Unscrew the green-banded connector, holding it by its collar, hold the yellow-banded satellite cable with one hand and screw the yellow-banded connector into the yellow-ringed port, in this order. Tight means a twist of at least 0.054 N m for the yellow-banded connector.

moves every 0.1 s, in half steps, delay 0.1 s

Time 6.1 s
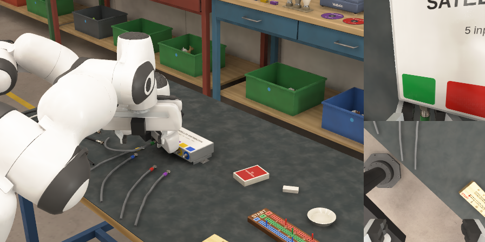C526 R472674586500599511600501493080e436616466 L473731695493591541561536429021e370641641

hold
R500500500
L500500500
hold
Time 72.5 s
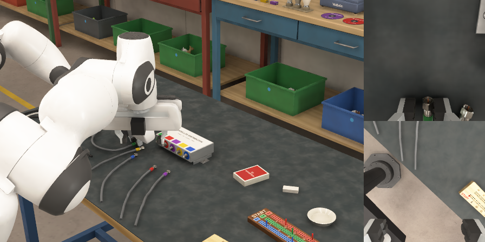C526 R472674587500599511600501493080e437616466 L456737706516598513566500425019e357630651

L483432499501502501500
L467434506500508503503
L450452516500526506500
L437474523501544510500
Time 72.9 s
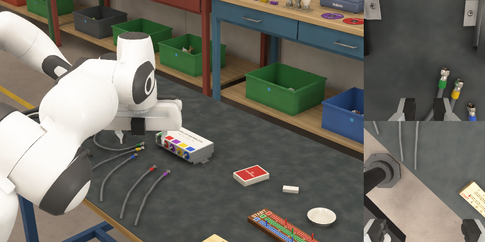C526 R472674587500599511600501493080e437616466 L451723707516598513561501421019e349621649

L427490529501550513500
L421492535499550511500
L415494537498550510500
L416496536498550510500
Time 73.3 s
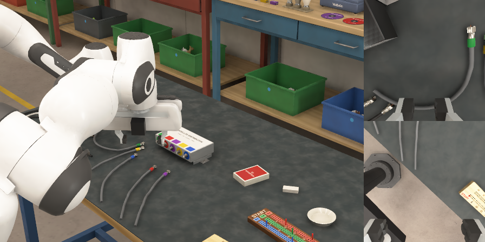C526 R472674587500599511600501493080e437616466 L434720713512599509527505404022e340616652

L416496536498550510500
L416496536497550508503
L415496537497550508500
L416494536497550508500
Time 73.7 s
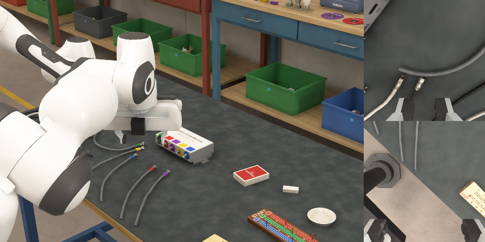C526 R472674587500599511600501493080e437616466 L415720721508600503487505401022e331612653

L421496535495550507500
L426500535496548504503
L435508532497536503500
L445514532498522504500
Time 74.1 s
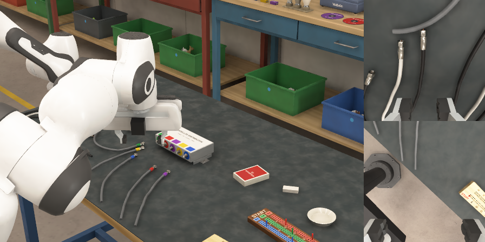C526 R472674587500599511600501493080e437616466 L398719729505600499451501413026e326611653

L462522529
L475526526
L488516514
hold
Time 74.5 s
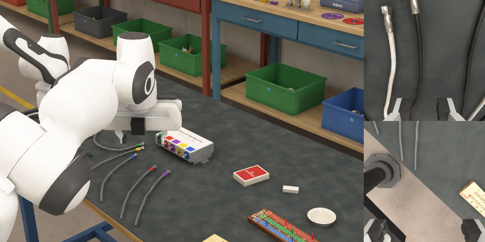C526 R472674587500599511600501493080e437616466 L390724735503600498445499416026e326612657

L501500499
L500500500
L500502500
L501514501500502500500
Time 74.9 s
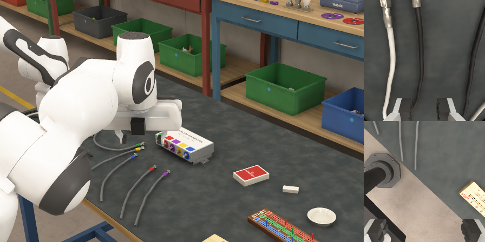C526 R472674587500599511600501493080e437616466 L390724735503600498445500416026e326612657

L503528503500504500496
L503540506500506500500
L503542506501506499495
L503540503
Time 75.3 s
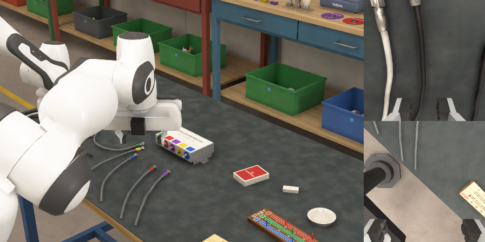C526 R472674587500599511600501493080e437616466 L391732736503600498442500419023e328615661

L500534500
L500522500
L500516500500500500479
hold
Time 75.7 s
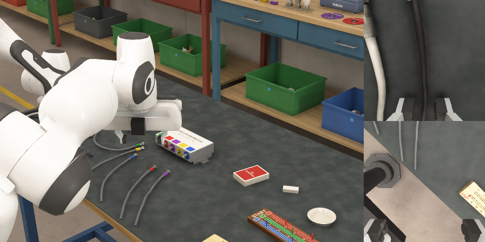C526 R472674587500599511600501493080e437616466 L391737736503600498442500419006e330617663

hold
hold
L500504500
hold
hold
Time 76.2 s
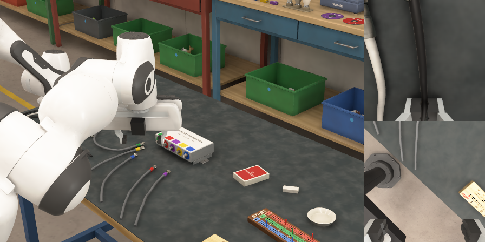C526 R472674587500599511600501493080e437616466 L391737736503600498442500419006e330617663

L501498499
L501490499
L503480497
L503474497
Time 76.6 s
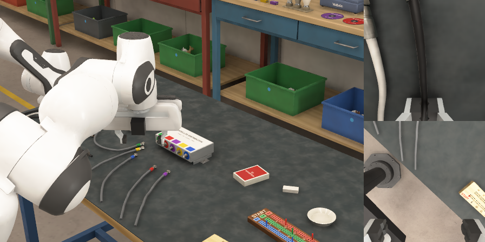C526 R472674587500599511600501493080e437616466 L391735736503600498442500419006e329616662

L503478497
L500486497
hold
hold
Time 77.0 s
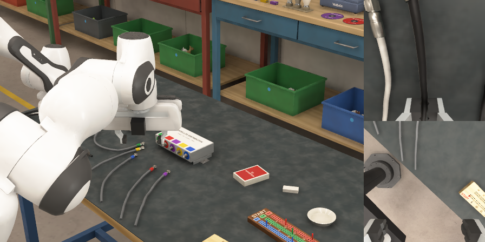C526 R472674587500599511600501493080e437616466 L392732735503600498442500419006e328615661

L501500501
hold
hold
hold
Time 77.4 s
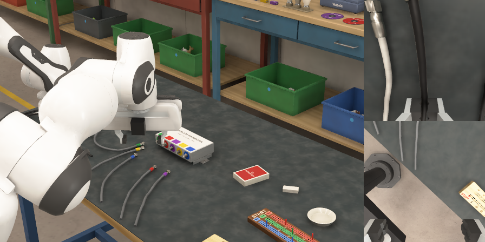C526 R472674587500599511600501493080e437616466 L392732735503600498442500419006e328615661

L506500495500502500500
L513500491500504500500
L519500485500506500500
L522500483500508500500
L526500481500510500500
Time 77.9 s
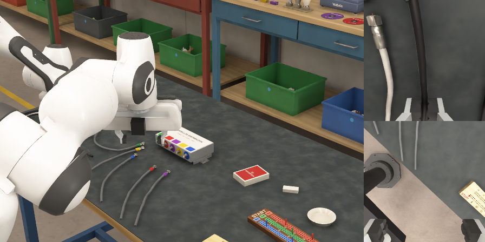C526 R472674587500599511600501493080e437616466 L395732733503600498439500421006e329615660

L528500480500510500500
L528502480500510500500
L526504479499510499500
L521512484499506499500
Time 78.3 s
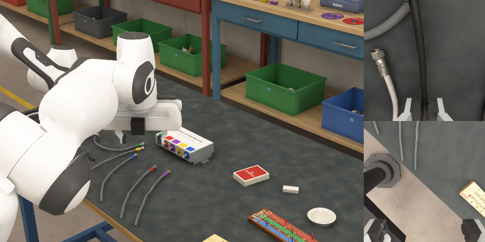C526 R472674587500599511600501493080e437616466 L401732728503600498433500426006e331616660

L512518489500502500500
L506520495
L502514496
L501508499
